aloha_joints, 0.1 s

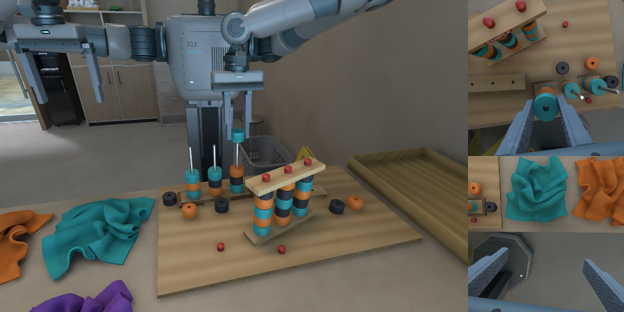R joints 104 68 -77 126 -70 107 -118, 434 -358 312, 0 0 -100, 0 -100 0, 128. L joints 116 24 -108 126 -83 73 -74, 478 67 217, 14 1 -99, 14 -99 0, 39. Torso joints 693. Base. Camera 1102 -14 495, -87 10 -48, 11 99 2
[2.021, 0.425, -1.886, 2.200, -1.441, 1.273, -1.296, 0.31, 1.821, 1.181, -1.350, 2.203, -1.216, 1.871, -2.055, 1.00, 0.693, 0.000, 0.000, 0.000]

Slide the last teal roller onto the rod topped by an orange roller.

[2.017, 0.426, -1.890, 2.203, -1.449, 1.271, -1.292, 0.23, 1.821, 1.181, -1.350, 2.203, -1.216, 1.871, -2.055, 1.00, 0.693, 0.000, 0.000, 0.000]
